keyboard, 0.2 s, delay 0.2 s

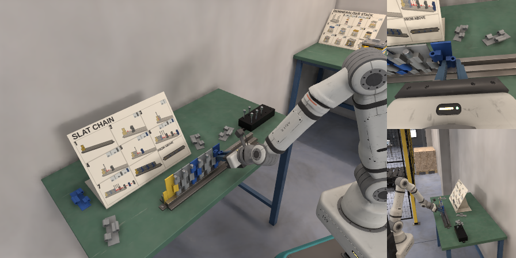R 72 713 799, -57 54 62, 73 0 68, 22. Base. Camera 782, -4 58 81, 100 6 0

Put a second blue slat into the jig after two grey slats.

> a1 s1 x22
